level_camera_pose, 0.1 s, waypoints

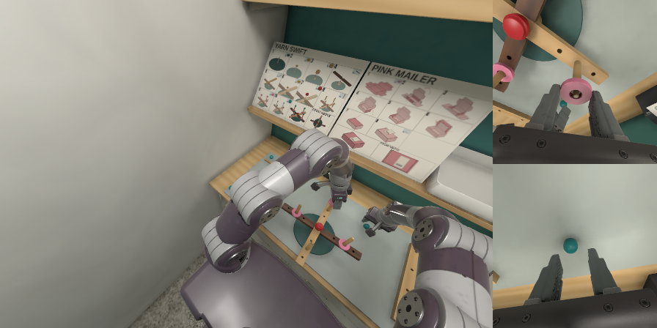R 570 747 296, 21 95 23, -73 -1 69, 38. L 394 652 353, 29 96 -7, 23 0 97, 43. Base. Camera 813, 0 75 66, 100 0 0
R642687324521595523427499569038 L598663338529596493523500597043 B500500500

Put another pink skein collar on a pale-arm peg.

L598673338529596494523500597033
